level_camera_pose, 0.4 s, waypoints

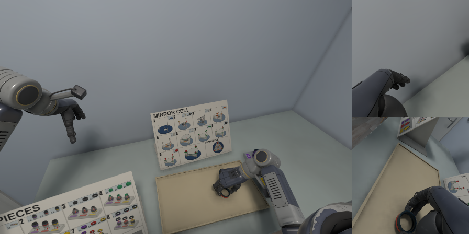R 218 682 320, 0 100 0, -100 0 -2, 35, tips 15 21 125, 24 71 125, 6 71 125, -10 41 59, -21 40 53. L -332 353 382, 0 100 0, 24 0 -97, 96, tips 15 12 123, 21 -106 124, 4 -106 125, -13 -107 122, -28 -104 102. Base. Camera 717, 0 63 78, 100 0 0
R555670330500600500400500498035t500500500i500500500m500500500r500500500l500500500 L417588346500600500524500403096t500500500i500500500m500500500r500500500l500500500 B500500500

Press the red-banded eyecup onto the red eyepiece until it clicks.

R560658333500600500400500499022t501515496i499491498m500492498r499502497l500502497
